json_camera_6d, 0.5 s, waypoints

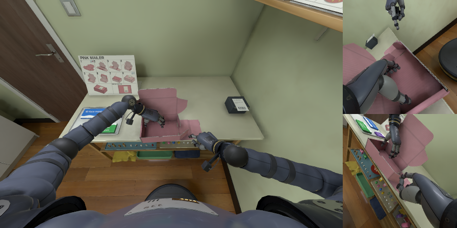R 141 167 594, -7 51 86, -48 -77 42, 0, tips 33 78 95, 29 110 121, 5 40 64, -10 37 59, -22 38 54. L -107 73 715, -1 61 79, -100 -2 1, 88, tips 15 5 125, 21 -98 125, 4 -98 126, -13 -99 121, -27 -96 107. Base. Head 0 52. Camera 1449, 0 -62 -79
{"right": {"position": [0.141, 0.167, 0.594], "rotation": [-0.875, 0.380, -0.301, -0.479, -0.769, 0.422], "gripper": 0.000, "thumb": [0.033, 0.078, 0.095], "index": [0.029, 0.110, 0.121], "middle": [0.005, 0.040, 0.064], "ring": [-0.010, 0.037, 0.059], "little": [-0.022, 0.038, 0.054]}, "left": {"position": [-0.107, 0.073, 0.715], "rotation": [-0.016, 0.790, -0.613, -1.000, -0.016, 0.006], "gripper": 0.088, "thumb": [0.015, 0.005, 0.125], "index": [0.021, -0.098, 0.125], "middle": [0.004, -0.098, 0.126], "ring": [-0.013, -0.099, 0.121], "little": [-0.027, -0.096, 0.107]}, "base": [0.000, 0.000, 0.000], "head": [-0.001, 0.907]}

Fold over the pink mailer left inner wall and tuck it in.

{"right": {"position": [0.144, 0.168, 0.595], "rotation": [-0.870, 0.391, -0.299, -0.488, -0.763, 0.423], "gripper": 0.000, "thumb": [0.033, 0.077, 0.095], "index": [0.029, 0.110, 0.121], "middle": [0.005, 0.040, 0.064], "ring": [-0.010, 0.037, 0.059], "little": [-0.021, 0.038, 0.055]}, "left": {"position": [-0.060, 0.122, 0.686], "rotation": [0.104, 0.785, -0.611, -0.995, 0.083, -0.063], "gripper": 0.088, "thumb": [0.015, 0.005, 0.125], "index": [0.021, -0.098, 0.125], "middle": [0.004, -0.098, 0.126], "ring": [-0.013, -0.098, 0.122], "little": [-0.028, -0.099, 0.105]}, "base": [0.000, 0.000, 0.000], "head": [-0.003, 0.907]}
